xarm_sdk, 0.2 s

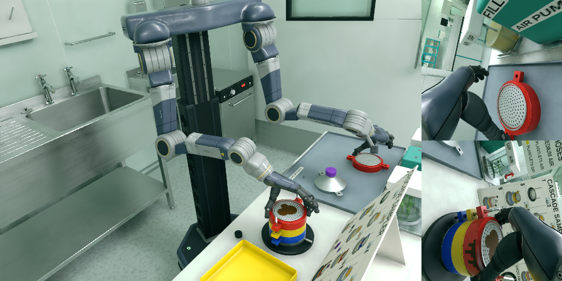R 559 -17 871, 45 -14 -88, 45 89 8, 96, tips 16 -24 117, 22 95 125, 4 94 125, -12 117 116, -29 114 95. L 424 482 851, -40 22 -89, -32 -94 -9, 96, tips 15 23 117, 21 -116 118, 4 -116 119, -12 -117 116, -28 -112 97. Base. Camera 1157 -499 1536, -82 35 -46, 44 89 -11
right.set_servo_cartesian([558.7, -16.9, 871.1, 174.5, 27.4, 150.4])
right.set_gripper_position(850)
right.move_thumb(15.5, -23.7, 117.0)
right.move_index(21.8, 94.8, 124.5)
right.move_middle(3.6, 94.3, 125.2)
right.move_ring(-12.2, 117.1, 115.7)
right.move_little(-28.6, 113.7, 95.5)
left.set_servo_cartesian([424.2, 481.9, 851.5, -174.2, 26.7, -16.2])
left.set_gripper_position(850)
left.move_thumb(14.8, 22.7, 117.4)
left.move_index(21.3, -116.3, 118.1)
left.move_middle(3.8, -116.2, 119.4)
left.move_ring(-12.4, -117.0, 115.9)
left.move_little(-27.6, -111.9, 96.8)
base.move(0.0, 0.0, 0.0)

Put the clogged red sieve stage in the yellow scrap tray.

right.set_servo_cartesian([558.9, -16.9, 871.5, 174.4, 27.2, 150.1])
right.set_gripper_position(786)
right.move_thumb(15.1, -22.5, 117.4)
right.move_index(21.5, 72.7, 124.5)
right.move_middle(3.7, 75.4, 123.0)
right.move_little(-28.6, 113.8, 95.6)
left.move_thumb(14.5, 22.9, 117.3)
left.move_middle(4.5, -116.4, 119.1)
left.move_ring(-12.4, -117.3, 115.2)
left.move_little(-28.3, -114.2, 94.8)
base.move(-0.2, 0.1, 0.0)
